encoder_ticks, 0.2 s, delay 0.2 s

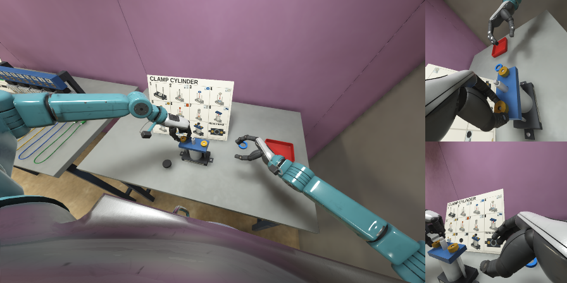R joints 28 39 -61 106 18 -12 85, 426 -7 155, 1 87 -50, 98 9 19, 46, tips 15 16 124, 21 77 125, 4 77 125. L joints 76 64 -97 107 88 -36 -19, 428 232 144, -1 0 -100, -53 85 1, 11, tips 16 -28 124, 15 -64 126, 6 -45 63. Torso joints 436. Base. Head 14 54. Camera 102 17 633, 57 14 -81, 25 -97 0
2365,2493,1352,3254,2251,1908,3019,46,15,16,124,21,77,125,4,77,125,2911,2773,939,3270,3044,1642,1835,11,16,-28,124,15,-64,126,6,-45,63,436,0,0,2048,2210,2666

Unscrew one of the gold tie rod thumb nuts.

2364,2492,1352,3253,2251,1909,3019,46,15,16,124,21,78,125,4,77,126,2691,2775,1157,3417,2509,1468,2557,0,17,-44,119,17,-47,121,6,-45,63,437,0,0,2048,2211,2666
